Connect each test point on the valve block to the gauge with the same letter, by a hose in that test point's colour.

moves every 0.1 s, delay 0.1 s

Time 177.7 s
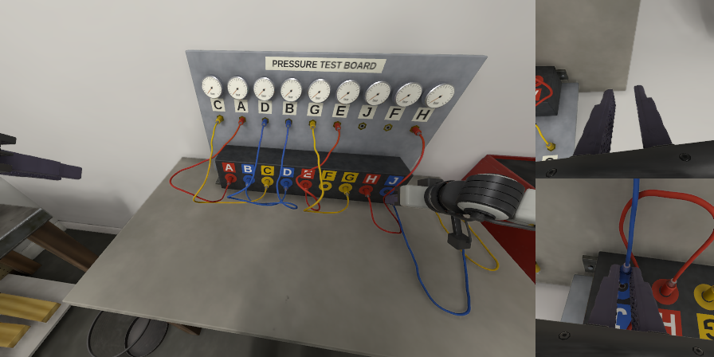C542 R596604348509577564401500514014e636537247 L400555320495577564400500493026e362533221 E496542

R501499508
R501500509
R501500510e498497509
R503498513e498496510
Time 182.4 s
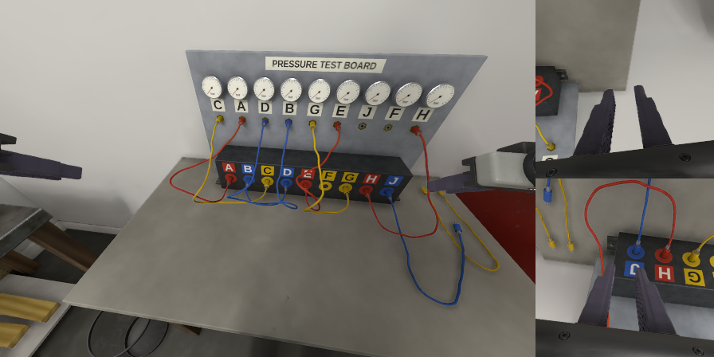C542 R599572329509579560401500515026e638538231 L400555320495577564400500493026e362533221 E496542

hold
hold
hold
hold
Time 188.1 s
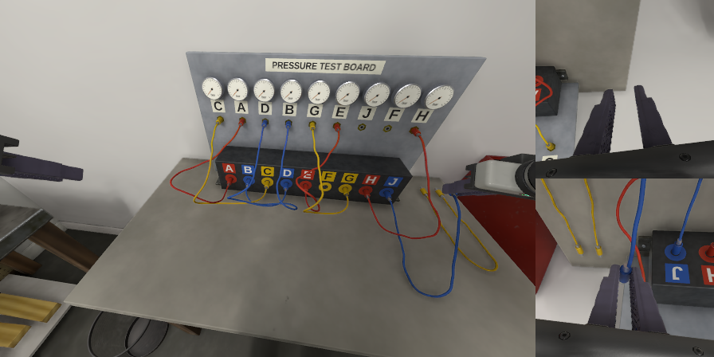C542 R614579335518577561404501528014e638538229 L400556320495577564400500493026e362533221 E496542

R456481520500496501500
R456481520501496500500
R456481521501495500500
R457482522500495500500
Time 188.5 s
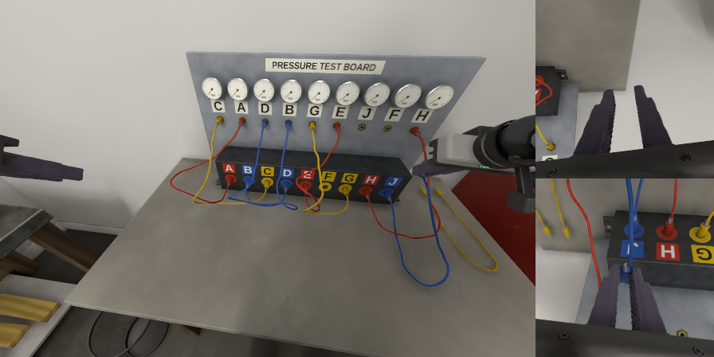C542 R594570344515577562403500523014e636533249 L400556320495577564400500493026e362533221 E496542

R459483524500496500500
R461485527500496500500
R470488533501497500500
R481493537501498501500e480490529
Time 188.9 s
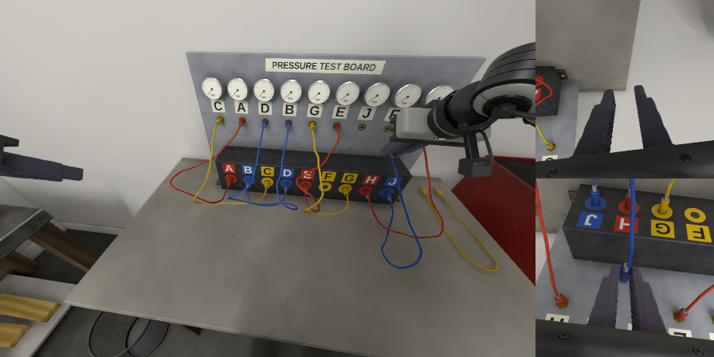C542 R576563354511577563401501516014e628527269 L400556320495577564400500493026e362533221 E496542

R492498538e484492521
R500499536501499500500
R503501527
R503502517
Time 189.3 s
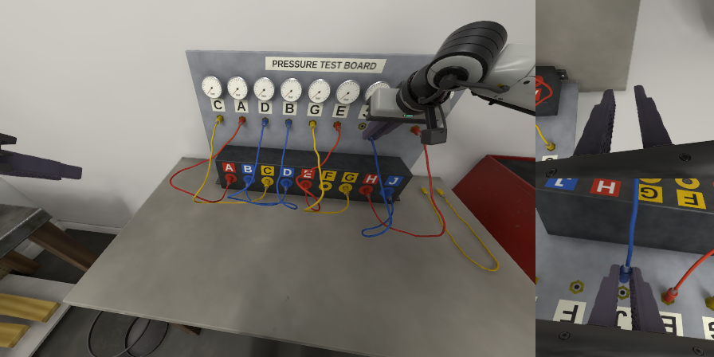C542 R571560370509577563401500514014e621523280 L400555320495577564400500493026e362533221 E496542

R502501508
R501500503
hold
hold
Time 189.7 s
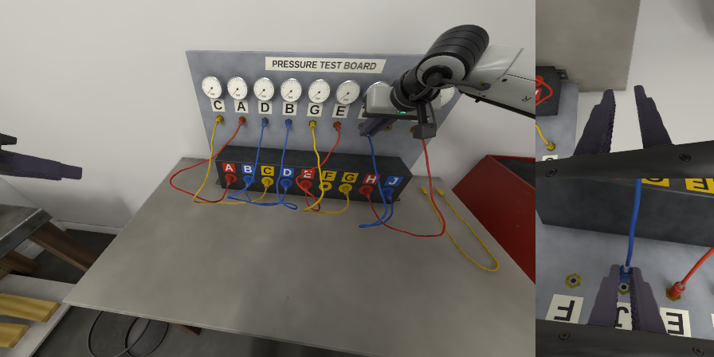C542 R572561375509577564401500514014e619523282 L400555320495577564400500493026e362533221 E496542

R499499504
R499498509
R500498511
R501499511
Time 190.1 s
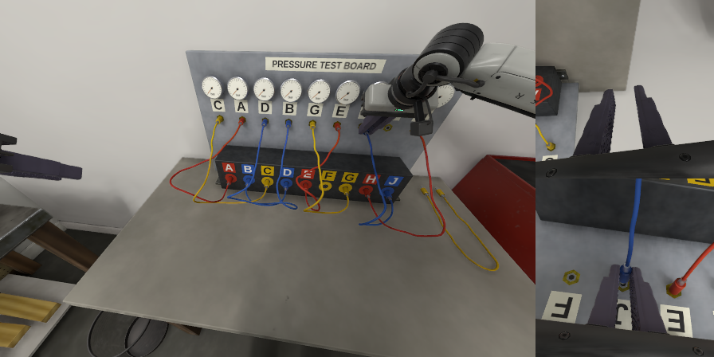C542 R571561378509577563401500514014e618523283 L400555320495577564400500493026e362533221 E496542

R502499512
R503499514
R503499516
R503498517
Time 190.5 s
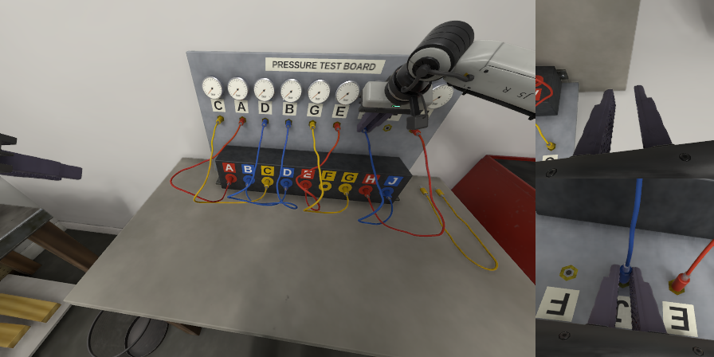C542 R572561381509578562401500514014e616523286 L400555320495577564400500493026e362533222 E496542

R504498519
R504498521
R505498522
hold
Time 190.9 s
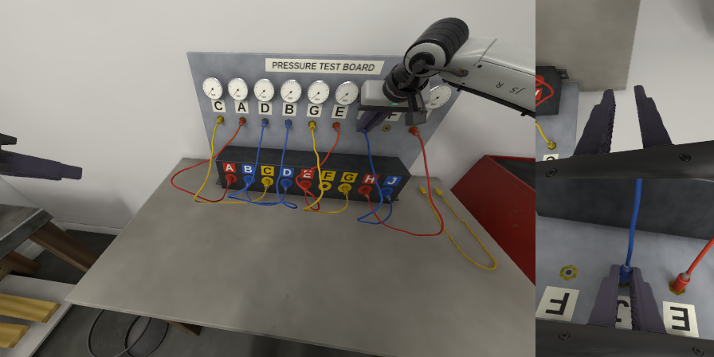C542 R572561382509580559401501514014e614523288 L400555320495576564400500493026e363533223 E496542

hold
R504498521
R504498519
R503498514
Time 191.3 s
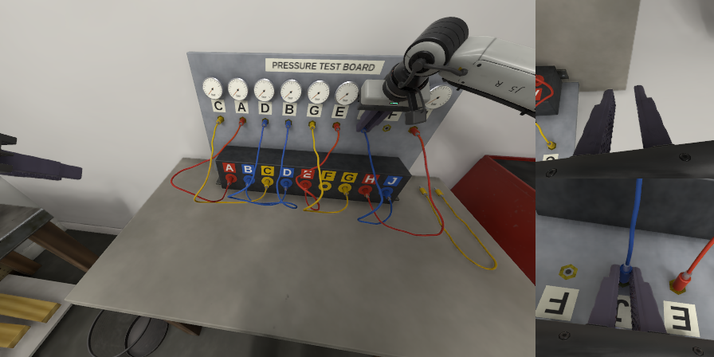C542 R572561383509580559401501514014e614523288 L400555320495576564400500493026e362533223 E496542

R502498507
R501498502
R500499498
R500498497
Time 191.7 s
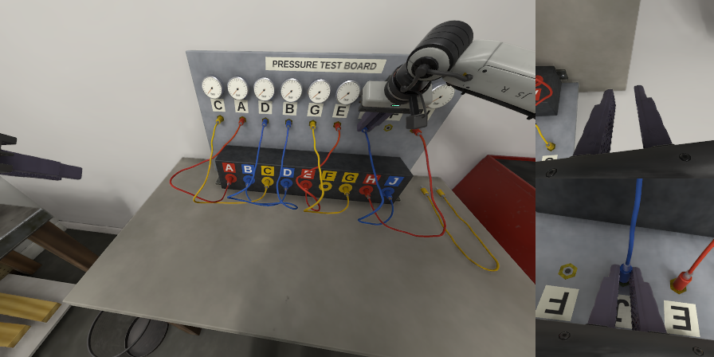C542 R572561381509578563401500514014e615523285 L400555320495577564400500493026e362533221 E496542

hold
R500498497
hold
R500498497500500500510
R500498497500500500509
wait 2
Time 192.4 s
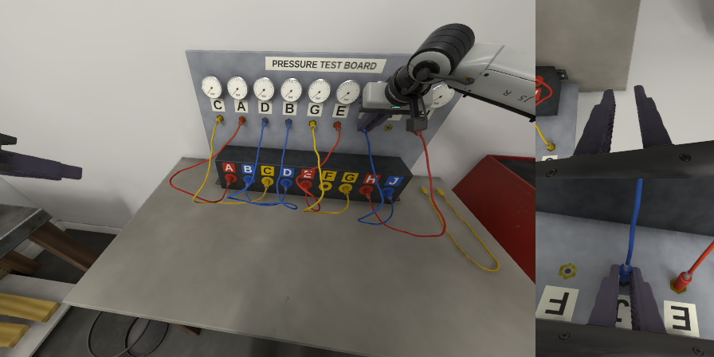C542 R572561381509576564401500514014e616523284 L400555320495577564400500493026e362533221 E496542

hold
R500500498
hold
hold
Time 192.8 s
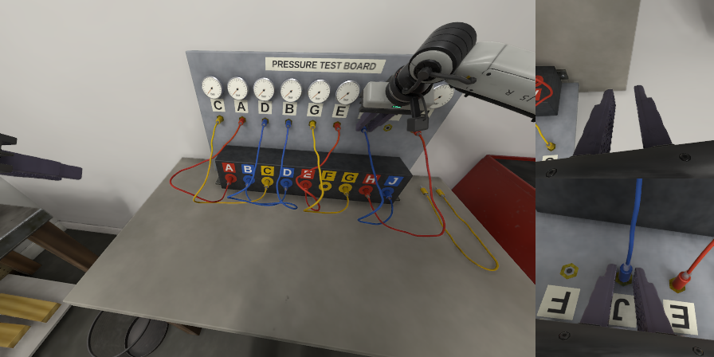C542 R572560381509576564401500514023e616523284 L400555320495577564400500493026e362533221 E496542

R500502499
hold
hold
R500500500499500500477
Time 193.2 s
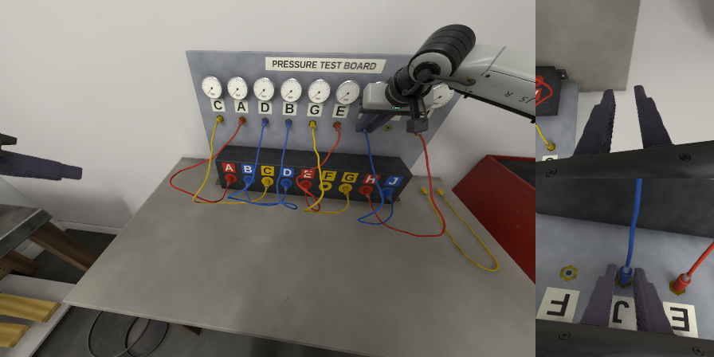C542 R572561381509577564401500514023e617524284 L400555320495577564400500493026e362533221 E496542

hold
R500499500500500500500
hold
hold
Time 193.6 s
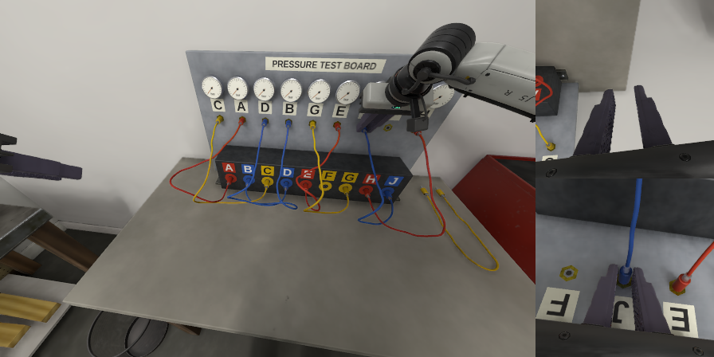C542 R572561381509577563401500514015e616523285 L400555320495577564400500493026e362533221 E496542

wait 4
R500500501
R501500504
R501499507
R502499512
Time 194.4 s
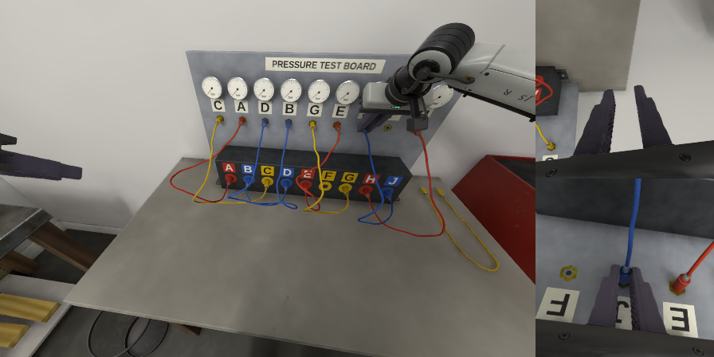C542 R572561381509577563401500514014e616524285 L400555320495577564400500493026e362533222 E496542

R503499516
R504499519
R504499521
R504499520
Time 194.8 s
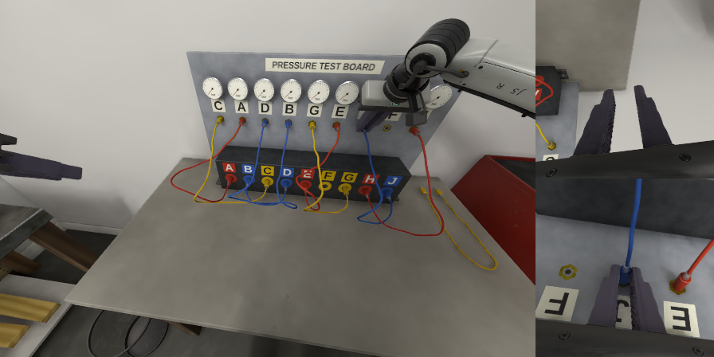C542 R572561383508580560401500513014e614523288 L400555320495576564400500493026e363533222 E496542

R504499520
hold
hold
R503499514
R502499508
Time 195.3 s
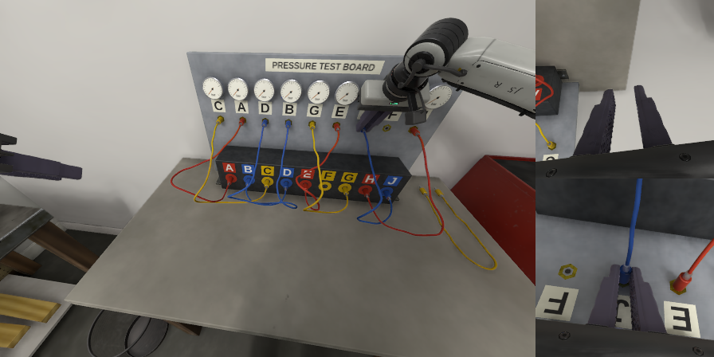C542 R572561383508580559401501513014e614523288 L400555320495576564400500493026e362533222 E496542

R501500503
R500500500
R500500499
hold
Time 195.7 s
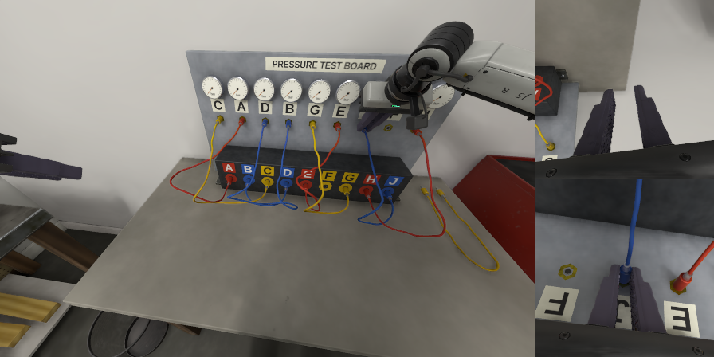C542 R572561381509578563401500513014e616524285 L400555320495577564400500493026e362533221 E496542

hold
R501500499500501500512
R500500499
R500500499500500500500
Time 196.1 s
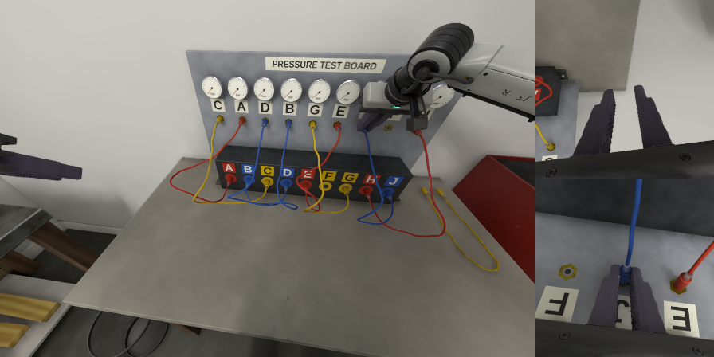C542 R572561381509577563401500514014e616524285 L400555320495577564400500493026e362533221 E496542

hold
hold
hold
R500497497
R499493492
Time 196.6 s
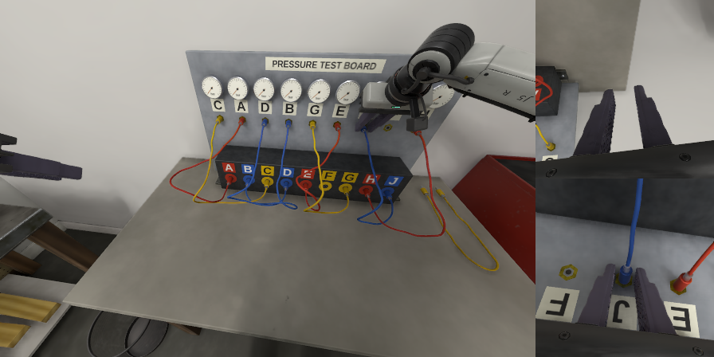C542 R572561381509577563401500514026e616524285 L400555320495577564400500493026e362533221 E496542

R503488484
R510484474
R522487467500501500500
R534496466
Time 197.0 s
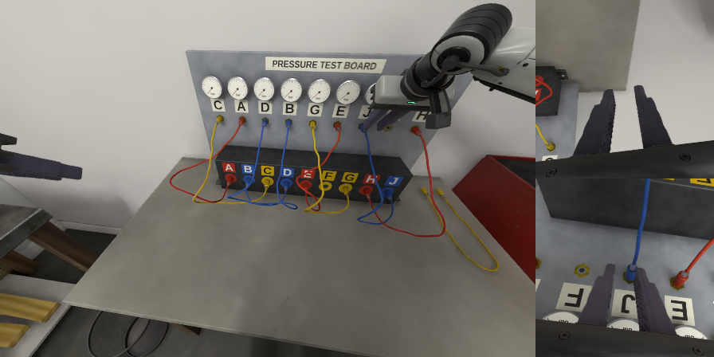C542 R575555372509577564401500514026e620523281 L400555320495577564400500493026e362533221 E496542

R541502468
R544505469500501500500
R544508471
R545510474499501500500
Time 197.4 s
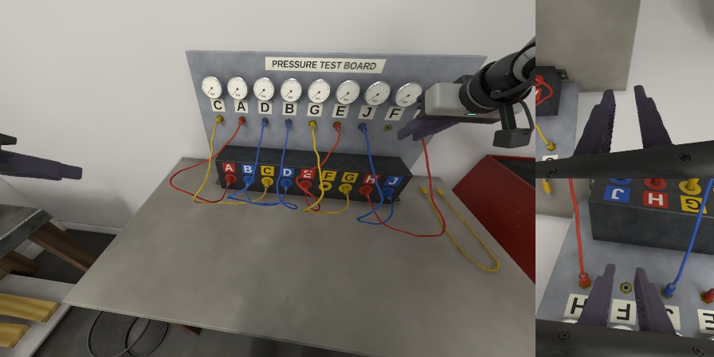C542 R593556358510576564401500515026e631527263 L400555320495577564400500493026e362533221 E496542

R546515479499502500500
R546521486499503500500
R545527494
R542532501500502500500
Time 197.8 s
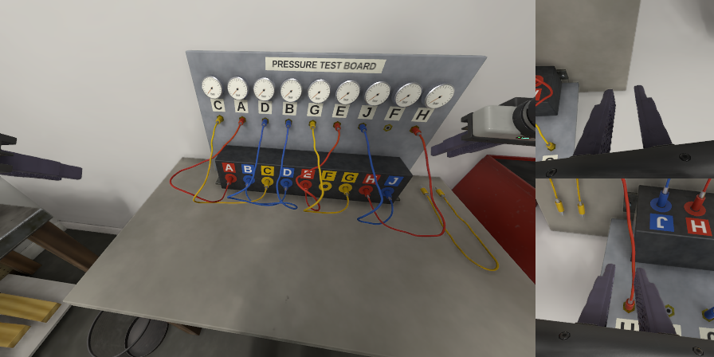C542 R613564351511577563402500518026e637534246 L400555320495577564400500493026e362533221 E496542

R538536508500503500500
R534539513
R530541516
R528542517500501499500
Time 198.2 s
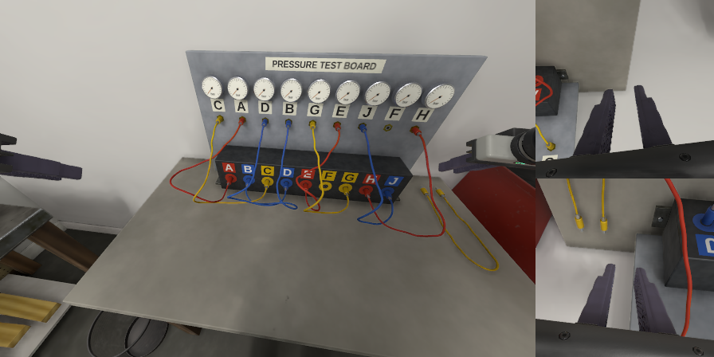C542 R629580355513577562402500520026e638536240 L400555320495577564400500493026e362533221 E496542

R526541518
R523538518501501500500
R518530514
R512520509
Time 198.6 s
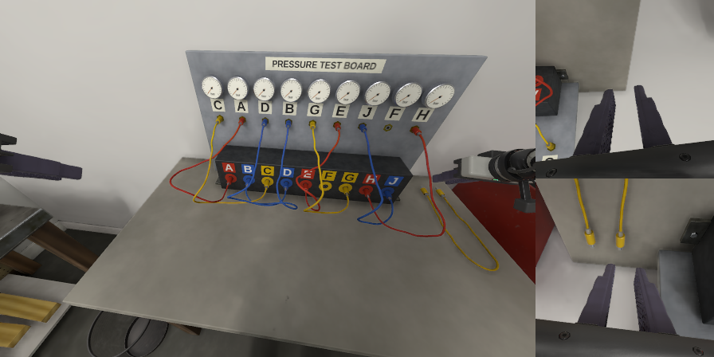C542 R640597362514577562402500521026e637536245 L400555320495577564400500493026e362533221 E496542

R506511505
R502504503
R500501501
hold
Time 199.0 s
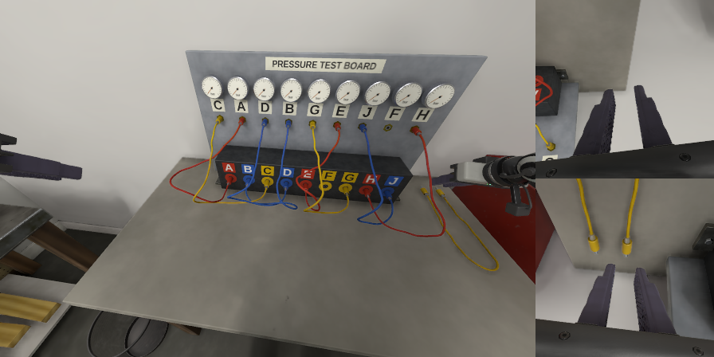C542 R643601364514577563402500522026e636537248 L400555320495577564400500493026e362533221 E496542

hold
R500504501
R500510502
R501519505
R501525507
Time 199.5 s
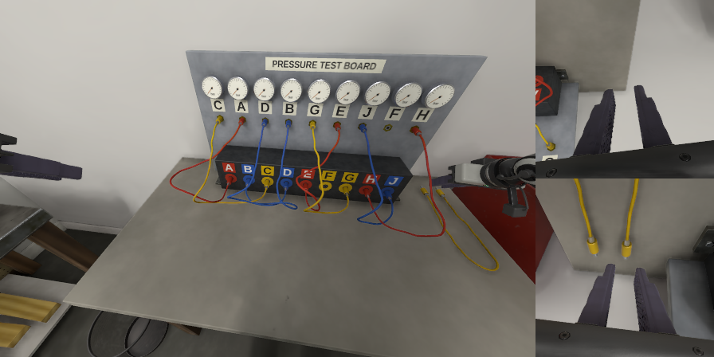C542 R643604364514577563402500522026e636537249 L400555320495577564400500493026e362533221 E496542

R502525508499501500500
R502520508
R502516508
R502513507
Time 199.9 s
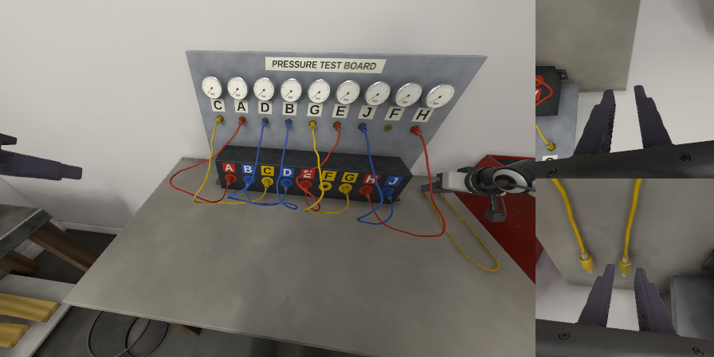C542 R643614368514577562402500522026e635539254 L400555320495577564400500493026e362533221 E496542

R501508504
R500505501
R500502500
hold
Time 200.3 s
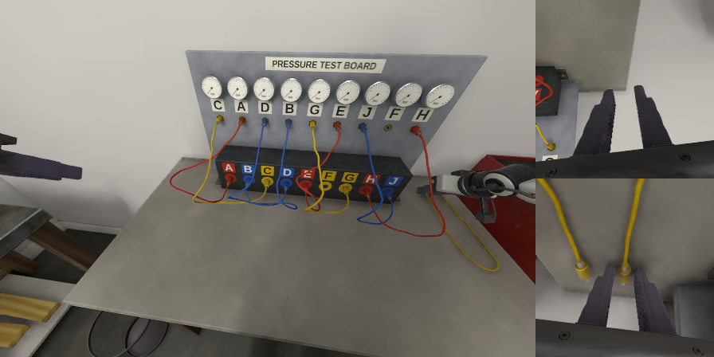C542 R644618370514577562403500522026e634540257 L400555320495577564400500493026e362533221 E496542

R500502500500500500474
hold
hold
hold
hold
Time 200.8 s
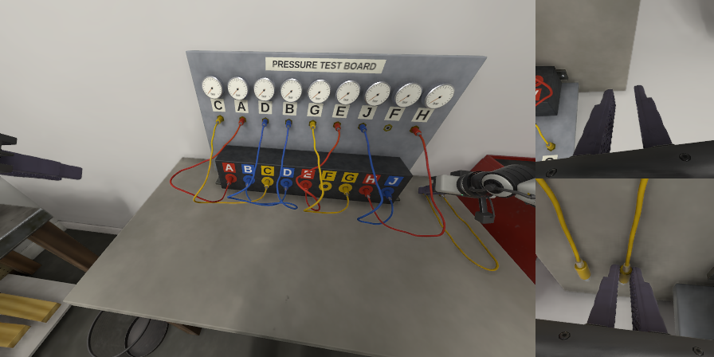C542 R644618370515577562403501523014e634540257 L400555320495577564400500493026e363533221 E496542

hold
hold
hold
R498499494
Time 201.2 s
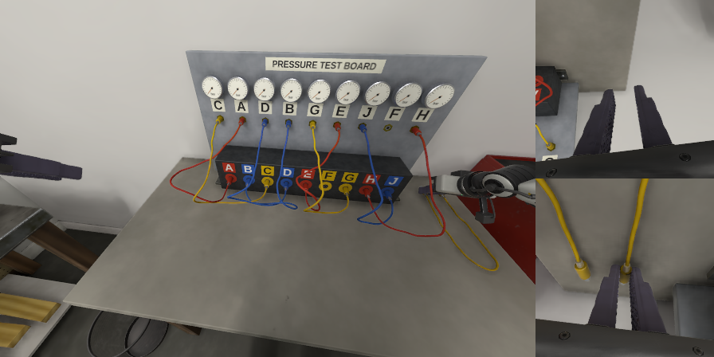C542 R644617370515577562403500522014e634540257 L400555320495577564400500493026e362533221 E496542

R495496487
R491490477
R487484467
R484481460
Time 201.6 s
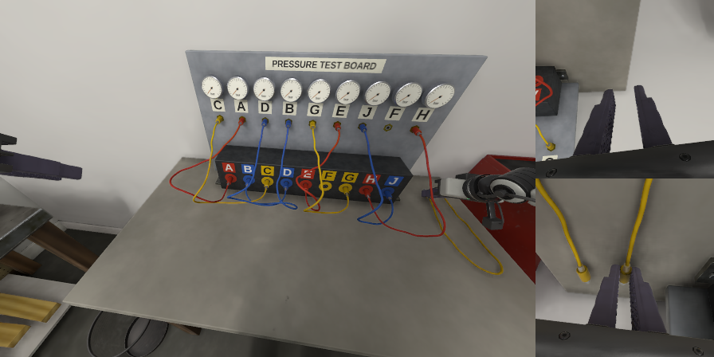C542 R641615362515577562403501523014e635539251 L400555320495577564400500493026e362533221 E496542

R483479457
R482478457
R481476458e500495456
R480473460499499501500e497498458
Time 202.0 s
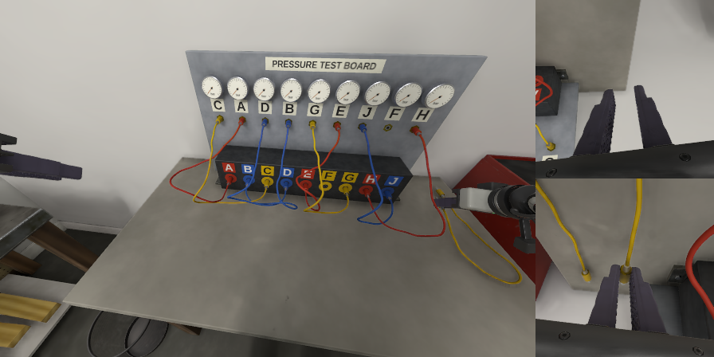C542 R634605344515577562403501523014e638535232 L400555320495577564400500493026e362533221 E496542

R477472462497498501500
R473472465493497501500
R469472467490497502500
R467473469489498503500
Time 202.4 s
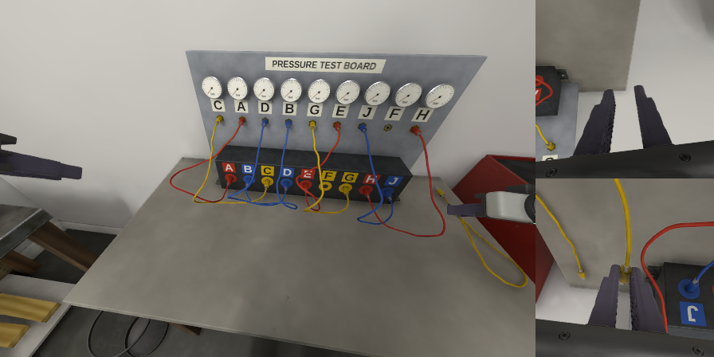C542 R623593327512581558402501520014e636534217 L400555320495577564400500493026e362533221 E496542

R464474470488498503500
R460475475489498502500
R456478480490498502500
R452482487491498502500
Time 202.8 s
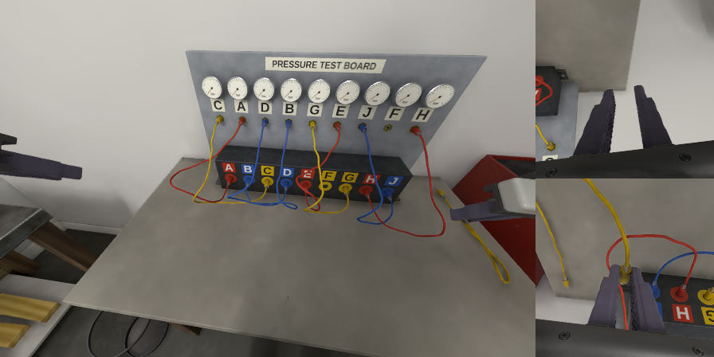C542 R607582315509589545402501517014e637534219 L400555320495577564400500493026e362533221 E496542

R449485493492498502500
R448487497493499502500
R448489500495499501500
R448491502496499501500e487496565
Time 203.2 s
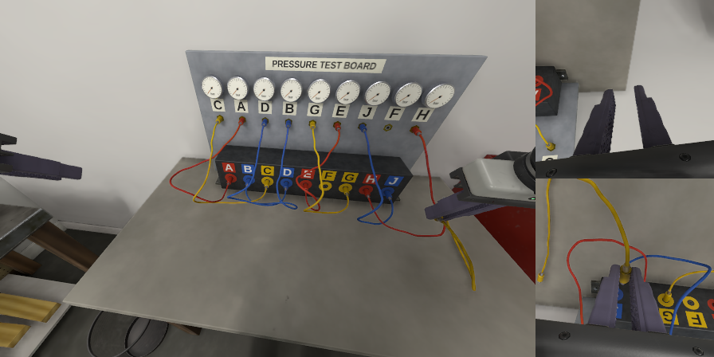C542 R585575312506593535401501516014e637534239 L400555320495577564400500493026e362533221 E496542

R448492505497499501500e481493564
R450496512501499501500e475492559
R453502521506499500500
R458509529511499499500
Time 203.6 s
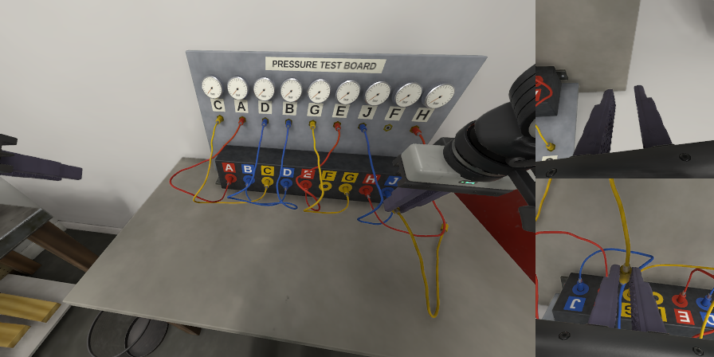C542 R563573316506594534401501515014e629531268 L400555320495577564400500493026e362533221 E496542

R463515533513499499500
R474520533512500499500
R484524532510500500500
R492528530508499500500
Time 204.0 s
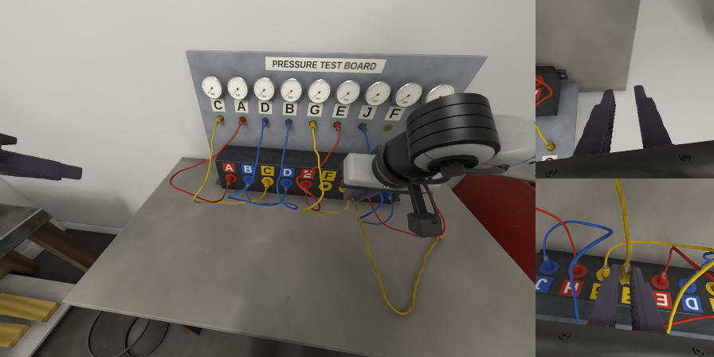C542 R549580330508586550401501515014e618534285 L400555320495577564400500493026e363533221 E496542

R496530529506499499500
R498530529506500499500
R498530529506500500500
R498530528506499500500
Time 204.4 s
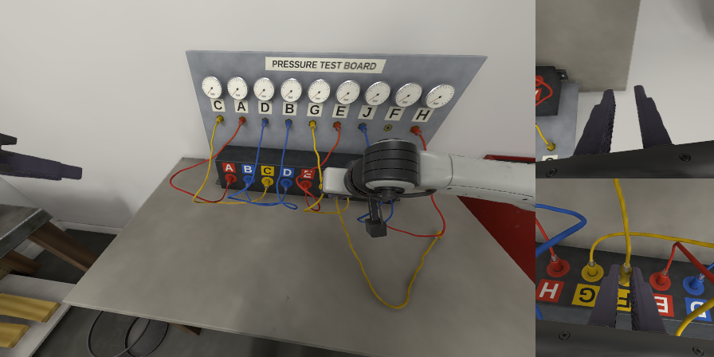C542 R547593342509581557401501515014e614541288 L400555320495577564400500493026e362533221 E496542

R498528526505499499500
R500521520504500499500
R500514513503500500500
R501506506
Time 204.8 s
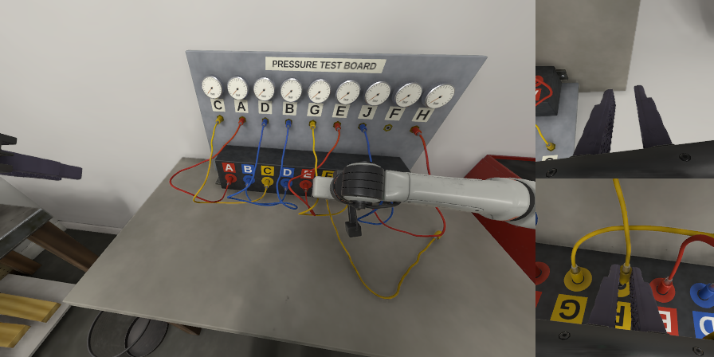C542 R546604352509577563401500514014e612547289 L400555320495577564400500493026e362533221 E496542

R501502502
hold
hold
R503500504
R505500508
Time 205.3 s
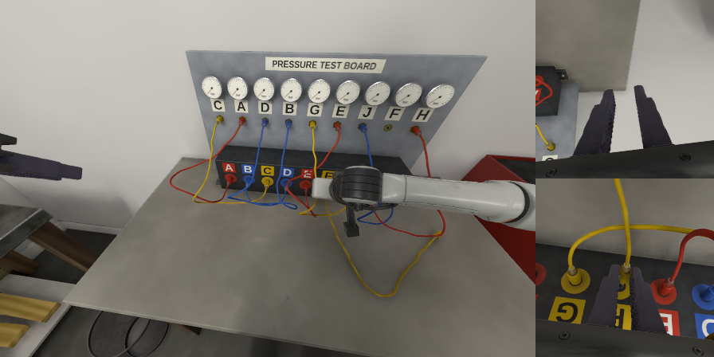C542 R546605353509577563401500514014e612548289 L400555320495577564400500493026e362533221 E496542

R504500510
R502500511
R501499512
R503499516
